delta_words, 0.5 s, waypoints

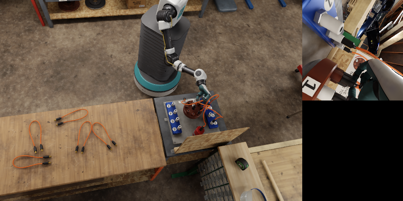R 484 1386 687, -49 20 -85, 87 1 -50, 0, tips 18 36 105, 20 57 106, 6 42 67, -10 41 60, -21 39 55. Base. Camera 2387, 9 89 45, 100 -10 0

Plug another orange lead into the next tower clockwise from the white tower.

R down 6 near 1 tipaway 1 tipleft 1 open 13t499490502i496510502m499502512r500499506l500500503 B500500500
